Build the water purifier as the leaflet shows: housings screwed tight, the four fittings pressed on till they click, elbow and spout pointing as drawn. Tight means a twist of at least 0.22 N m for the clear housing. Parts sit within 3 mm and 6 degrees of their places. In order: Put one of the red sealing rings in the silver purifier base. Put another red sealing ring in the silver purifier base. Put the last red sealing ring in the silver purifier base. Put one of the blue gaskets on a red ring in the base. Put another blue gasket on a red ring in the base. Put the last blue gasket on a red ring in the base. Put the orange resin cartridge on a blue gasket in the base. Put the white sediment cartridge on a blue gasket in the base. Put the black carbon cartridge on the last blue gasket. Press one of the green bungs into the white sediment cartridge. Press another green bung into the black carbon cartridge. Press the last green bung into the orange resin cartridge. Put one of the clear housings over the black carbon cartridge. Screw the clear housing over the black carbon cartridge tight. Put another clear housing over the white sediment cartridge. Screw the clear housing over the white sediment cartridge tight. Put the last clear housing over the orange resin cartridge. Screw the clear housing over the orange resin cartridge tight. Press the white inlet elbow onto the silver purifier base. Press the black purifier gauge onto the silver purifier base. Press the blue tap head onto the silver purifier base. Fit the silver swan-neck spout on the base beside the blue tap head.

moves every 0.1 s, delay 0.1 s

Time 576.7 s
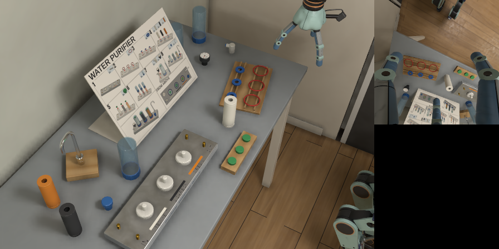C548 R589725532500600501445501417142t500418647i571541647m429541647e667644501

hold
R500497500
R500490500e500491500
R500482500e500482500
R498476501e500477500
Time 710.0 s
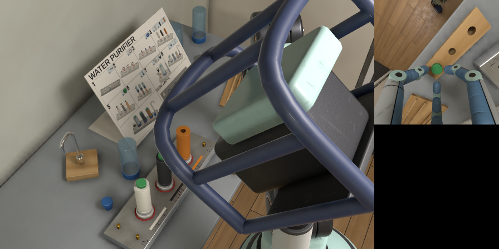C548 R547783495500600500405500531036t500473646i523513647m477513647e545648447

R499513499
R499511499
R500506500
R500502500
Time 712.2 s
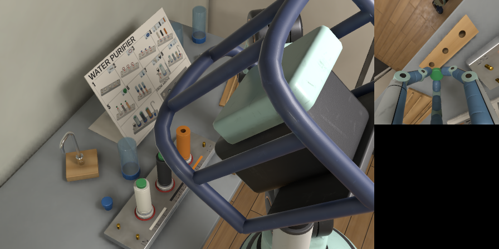C548 R542775493501600501403500524023t500481646i517509646m483510646e543644443

R467468485499488500500
R465470485499487500500m509494495
R464471484499487501500
R464471484500487501500
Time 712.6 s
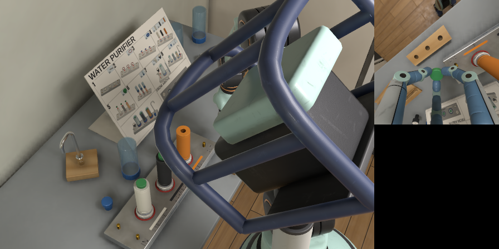C548 R527761486501600500400501506023t500480646i517510646m483510646e537635430

R464470484500487500500
R465470484499487500500
R465471485499487501500
R464472484499488501500
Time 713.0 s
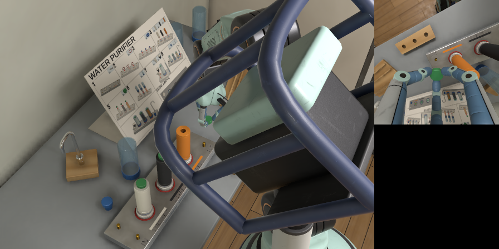C548 R512748479501600501401501486023t500480646i517510646m483509646e534629419

R465475484499490500500
R468481486500491500500
R477493490500493501500
R485504493499496501500
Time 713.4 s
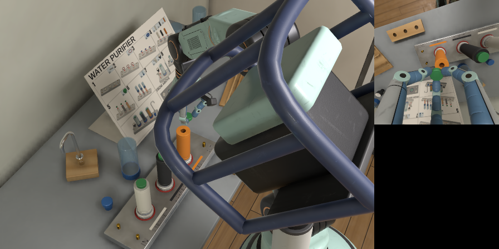C548 R498738472501600501404501472023t500480646i517510646m483509646e531626411

R493506497499498500500
hold
Ri491494496
hold
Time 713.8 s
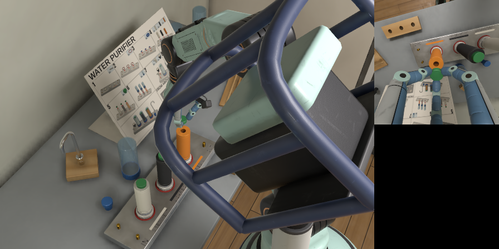C548 R495740471501600500405501469023t500480646i517510646m483509646e530626411

R500500500
hold
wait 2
R501507500
R502513500500500501500
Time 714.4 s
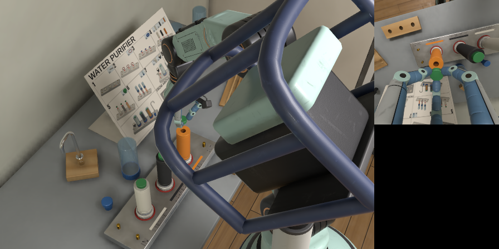C548 R495740471501600500405501469023t500480646i517509646m483509646e530626411

R502516500
R501516499
R500513500
R500510500
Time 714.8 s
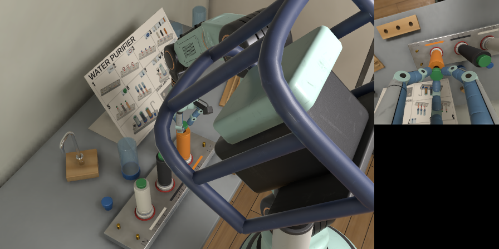C548 R496746471500600500405500469023t500480646i517509646m483509646e528628414

R501509500
R500508500
R500505500
hold
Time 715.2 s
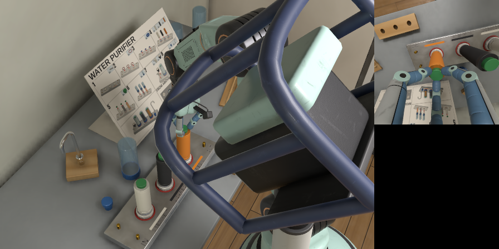C548 R495750471500600500405500469023t500480646i517509646m483509646e527629416

hold
R500500500t500504498i495497498m504497498
R500499500t500499500i499500500m501500500
Rt500498500i502501500m498501500
R500499500t500496500i504502500m497502500
Rt500496500m496502500
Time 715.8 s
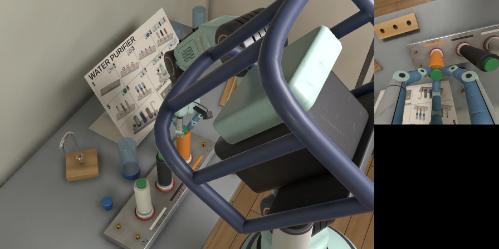C548 R495750471500600500405500469026t500479646i518510647m482510646e527629416

Ri503502500m497502500
Rt500498500i502502500
Rm499501500
Ri501501500m499501500
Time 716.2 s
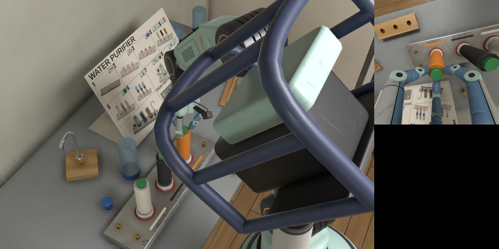C548 R495750471500600500405500469034t500474646i522513646m478512646e527629416

Rt500499500
R500499500t500494500i506503500m494504500
R500492500500501500500t500484500i514508500m486508500
R499485502500503500500
R493484512500511500500
R486488523500521500500t500497500
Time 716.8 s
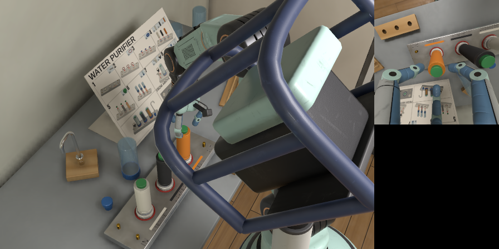C548 R495746471500600500404500471060t500461646i533519647m467519646e528628414

R482493530499529500500
R480496533499533500500
R480498534500535500500
R480499533501535500500
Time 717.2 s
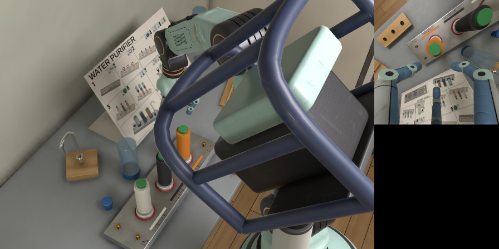C548 R488742483500600499401500511067t500458646i536521646m464521646e524633421

R480499534500535500500
R480499534500534500500
R481499531501529500500
R485499525501521500500
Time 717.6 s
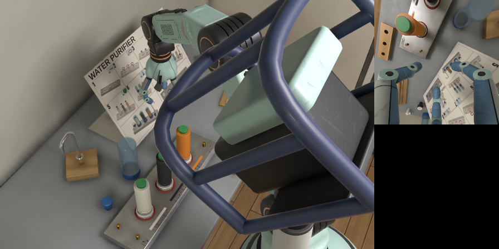C548 R479742498500600499420501560067t500458646i536521646m464521646e519643431

R491499514500512501500
hold
R500500500
hold
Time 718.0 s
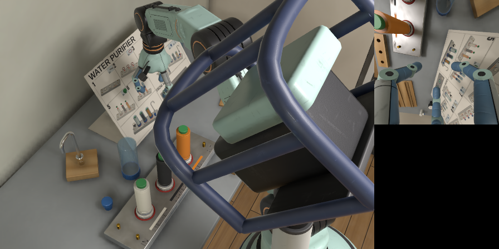C548 R475741505500600499434500575067t500458646i536521646m464521646e516649436

hold
B500498500
B501496500
B501493500
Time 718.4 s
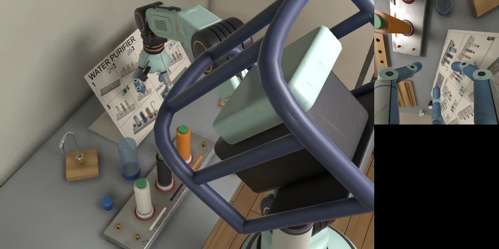C548 R475741505500600500433500575067t500458646i536521646m464521646e516648436

B501490500
B502488500
B502485500
B503482500
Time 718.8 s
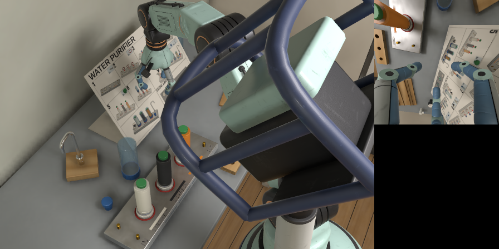C548 R477741510499600500433500575067t500458646i536521646m464521646e518648440

B503480500
B503478500
B503475501
B504473501
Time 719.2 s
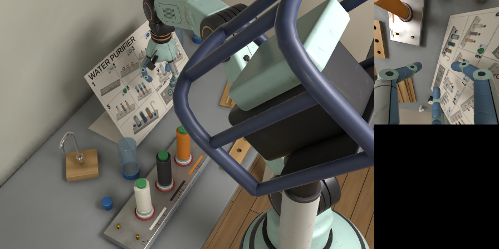C548 R480741518500600500433500575067t500458646i536521646m464521646e521648448

B505472500
B505469500
B505467500
B505466500
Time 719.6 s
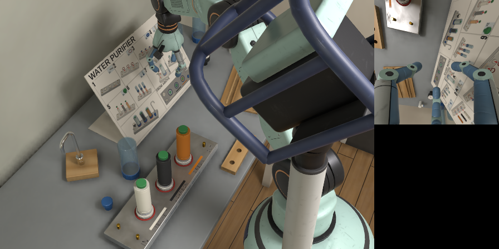C548 R485741530500600500433500574067t500458646i536521646m464521646e526648460

B505465500
B505464501
B505463501
B506461500
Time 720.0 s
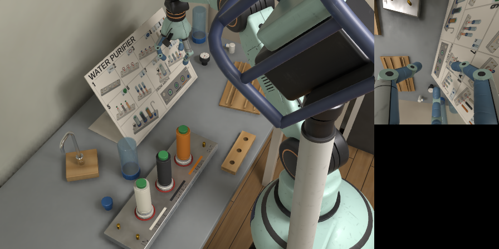C548 R490741545499600500433500574067t500458646i536521646m464521646e531648474

B506461500
B506461500
B506460500
B506461500
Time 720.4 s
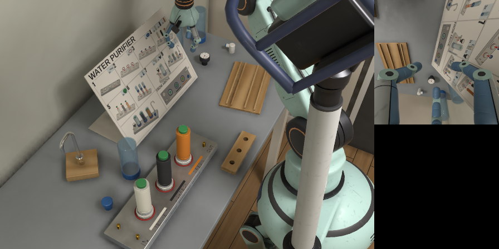C548 R497741561499600500433500574067t500458646i536521646m464521646e537648490

B506461501
B505461501
B505462500
B505463500
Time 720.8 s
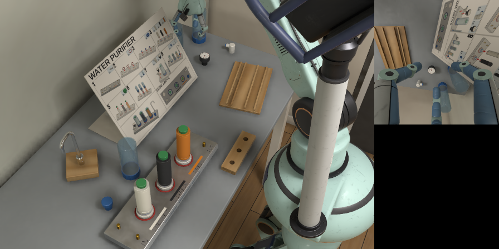C548 R503741577500600500433500574067t500458646i536521646m464521646e544648506

B506464500
B506465501
B505466501
B504468500
